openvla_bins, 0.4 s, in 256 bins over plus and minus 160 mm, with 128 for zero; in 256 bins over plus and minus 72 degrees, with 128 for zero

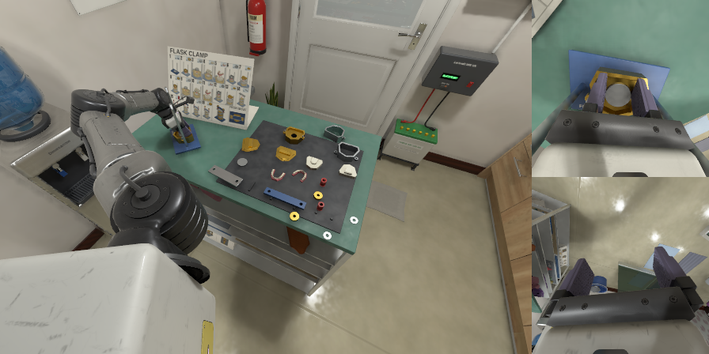R 357 523 78, 0 61 80, 12 79 -60, 94. L -356 -209 946, 31 46 83, 40 73 -55, 40. Base. Head 83 53. Camera 678, 0 -61 -80

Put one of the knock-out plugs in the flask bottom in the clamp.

128 128 128 128 128 128 255 128 128 128 128 128 128 150 128 128 128 128 128
